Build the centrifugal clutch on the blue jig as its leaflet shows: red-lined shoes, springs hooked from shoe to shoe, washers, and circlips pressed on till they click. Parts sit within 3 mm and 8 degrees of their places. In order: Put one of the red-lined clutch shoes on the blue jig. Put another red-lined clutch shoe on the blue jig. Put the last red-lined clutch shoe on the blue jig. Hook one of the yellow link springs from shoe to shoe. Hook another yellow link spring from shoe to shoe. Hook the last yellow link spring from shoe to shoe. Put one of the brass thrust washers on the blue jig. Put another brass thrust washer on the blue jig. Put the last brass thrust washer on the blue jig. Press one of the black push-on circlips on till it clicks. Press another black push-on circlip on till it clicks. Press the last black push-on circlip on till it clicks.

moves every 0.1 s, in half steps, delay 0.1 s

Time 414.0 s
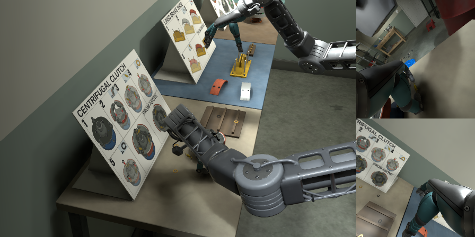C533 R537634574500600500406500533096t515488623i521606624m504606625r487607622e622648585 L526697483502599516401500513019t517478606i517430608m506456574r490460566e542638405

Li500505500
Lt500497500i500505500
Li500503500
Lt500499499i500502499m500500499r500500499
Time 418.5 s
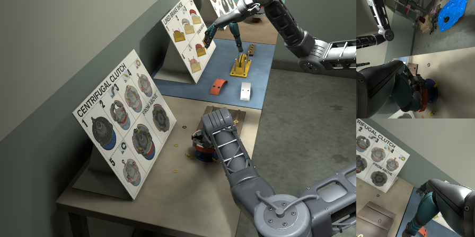C533 R537634574500600500406500533096t515488623i521606624m504606625r487607622e622648586 L525680500459580544427500432014t517475607i517435609m506456567r490459559e548640378

L503506501507498506500
L502504499504498505500
hold
hold
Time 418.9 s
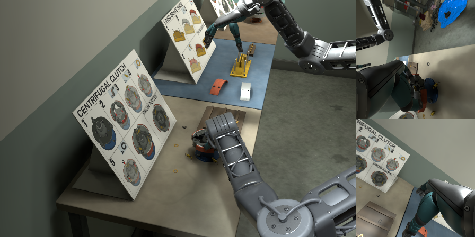C533 R537634574500600500406500533096t515488623i521606624m504606625r487607622e622648586 L525681500455576546428500431014t517475607i517435608m506456567r490459559e549641376

L499502498
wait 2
L499500498
L499498498i500504498m500500499
Lt500499499i500501499m500500499
Lt500501500i500499500m500500501
Lt500503500i500497500m500500501
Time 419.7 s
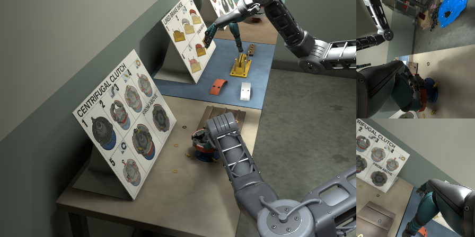C533 R537634574500600500406500533096t515488623i521606624m504606625r487607622e622648586 L525680500455576546428500430014t517474607i517434608m506456566r490459559e549641376

Li500498500
Lt500501500i500497500
L500498500t500499500m500500503r500501503
L500488500i500499499m500500505r500501505
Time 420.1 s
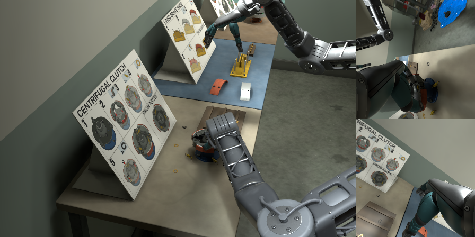C533 R537634574500600500406500533096t515488623i521606624m504606625r487607622e622648586 L525680500455576546428500430018t517477607i517432608m506456567r490459559e549641376

L500478500t500499499m500500505r500501505
L501472497t500499499i500501499m500500504r500500504
L503474497
L503482497
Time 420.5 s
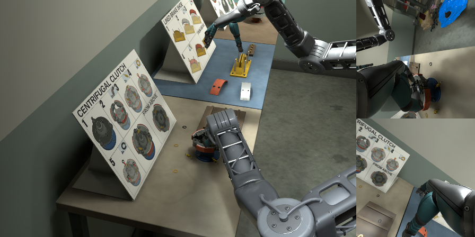C533 R537634574500600500406500533096t515488623i521606624m504606625r487607622e622648586 L525677499455576546428500430017t517476607i517431607m506457573r490460565e548640376

L502492499
hold
hold
L492498501505490485500t499505500i499495500
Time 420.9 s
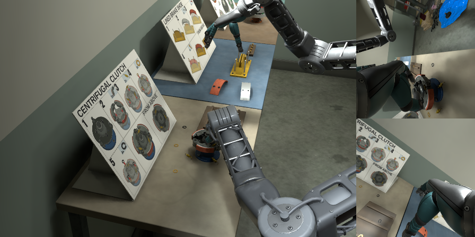C533 R537634574500600500406500533096t515488623i521606624m504606625r487607622e622648586 L526674499455576546428500430016t517475606i517431607m506457574r490460566e548639375

L483496500509478468500
L472494500512466454500
L466494501512458445500
L464492502510452440500e500502500
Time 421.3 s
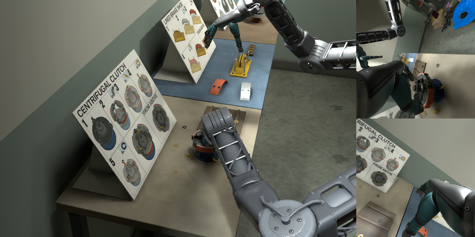C533 R537634574500600500406500533096t515488623i521606624m504606625r487607622e622648586 L523674499464582545440516422023t516480606i516427607m506457574r490460566e549641375

L464492502508450439500e498496501
L464492502504450440500e495492504
L464494502500450442500e493488505
L465496503496448443500
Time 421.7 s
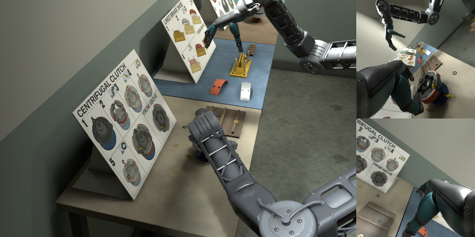C533 R537634574500600500406500533096t515488623i521606624m504606625r487607622e622648586 L516672499487590541482538409023t516480606i516426607m506457574r490460566e549641375

L464498502493446445500
L464500502488446444500
L464508502486448443500
L465518503482448445500
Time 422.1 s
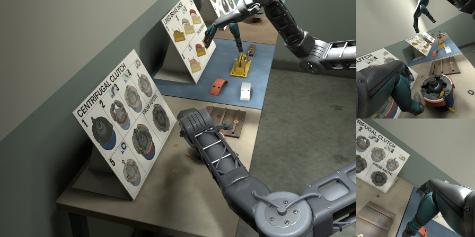C533 R537634574500600500406500533096t515488623i521606624m504606625r487607622e622648586 L510672499510593535532531410023t516480606i516426607m506457574r490460566e546637378

L467532503480452450500
L477554501484466466500
L487570499491480482500e497512520
L497570499495492493500
